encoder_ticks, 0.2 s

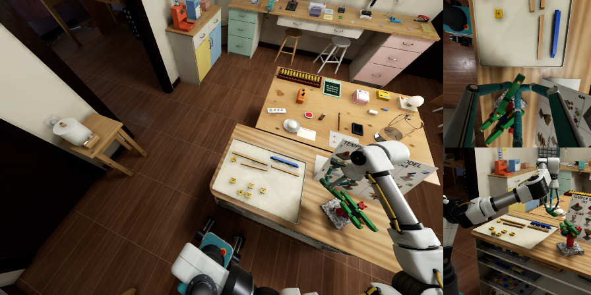R joints 134 48 -107 90 113 -100 62, 643 -323 215, -7 0 -100, 92 -38 -6, 9, tips 0 -19 199, 5 5 198, -5 5 198. Torso joints 193. Base. Camera 220 25 932, 41 24 -88, 50 -87 -1
3572,2596,825,3070,3331,910,2756,9,0,-19,199,5,5,198,-5,5,198,193,0,0,2048

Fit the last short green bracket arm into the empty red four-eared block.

3570,2616,803,2971,3300,885,2692,0,0,-9,196,-1,-3,195,1,-2,195,192,0,0,2048
